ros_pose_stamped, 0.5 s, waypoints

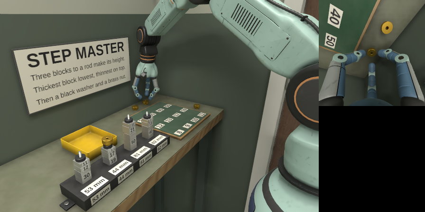R 585 -220 32, 9 0 -100, 100 0 9, 35, tips 0 -26 146, 22 13 147, -22 13 147. Base. Camera 12 482 354, 54 -75 -38, -82 -58 -1
pose: {position: {x: 0.5851, y: -0.2204, z: 0.0320}, orientation: {x: 0.708, y: 0.705, z: 0.032, w: 0.031}}
gripper: {position: 0.0352}
thumb: {thumb_x: 0.0000, thumb_y: -0.0256, thumb_z: 0.1464}
index: {index_x: 0.0220, index_y: 0.0127, index_z: 0.1470}
middle: {middle_x: -0.0223, middle_y: 0.0130, middle_z: 0.1468}
base: {forward: 0.0000, left: 0.0000, turn_left: 0.000}

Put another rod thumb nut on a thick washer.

pose: {position: {x: 0.5860, y: -0.2198, z: 0.0134}, orientation: {x: 0.708, y: 0.704, z: 0.032, w: 0.032}}
gripper: {position: 0.0349}
thumb: {thumb_x: 0.0000, thumb_y: -0.0259, thumb_z: 0.1465}
index: {index_x: 0.0218, index_y: 0.0127, index_z: 0.1471}
middle: {middle_x: -0.0216, middle_y: 0.0129, middle_z: 0.1463}
base: {forward: -0.0001, left: 0.0002, turn_left: 0.000}
